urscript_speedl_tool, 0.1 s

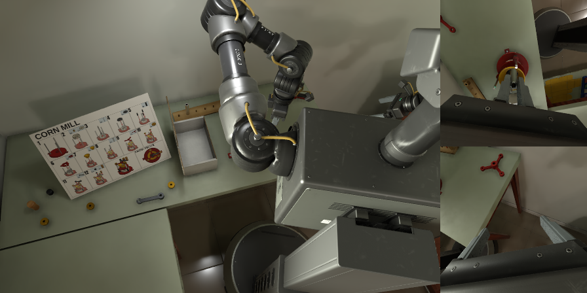R 683 992 760, -48 79 39, 63 0 78, 108. L 221 875 617, 0 100 1, -24 1 -97, 15. Base. Camera 1128, 2 87 50, 100 -2 0

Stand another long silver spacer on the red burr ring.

speedl(in_tool([0.000, 0.000, 0.000, 0.00, 0.00, 0.00]), a=5) # right
rq_move(5) # right
speedl(in_tool([0.008, 0.011, 0.011, 0.00, 0.00, 0.00]), a=5) # left
rq_move(239) # left
set_base([0.000, 0.000, 0.00])
